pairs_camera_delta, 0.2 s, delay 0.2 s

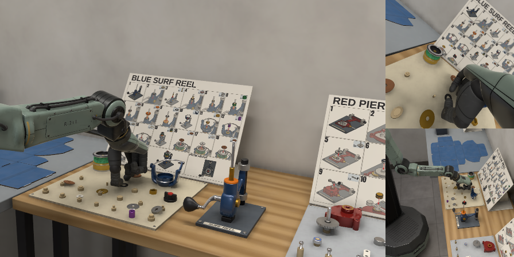R -184 148 1134, -4 97 25, 34 -22 91, 10, tips 22 36 129, 24 77 131, 8 53 90, -13 48 80. Base. Camera 440, 5 -97 -25

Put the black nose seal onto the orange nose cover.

position x=-1 y=+8 z=+2 grip=+1 thumb thumb_x=+0 thumb_y=+0 thumb_z=+0 index index_x=+0 index_y=+0 index_z=+0 middle middle_x=-1 middle_y=+0 middle_z=+0 ring ring_x=+0 ring_y=+0 ring_z=+0 | base forward=+0 left=+0 turn_left=+0.0
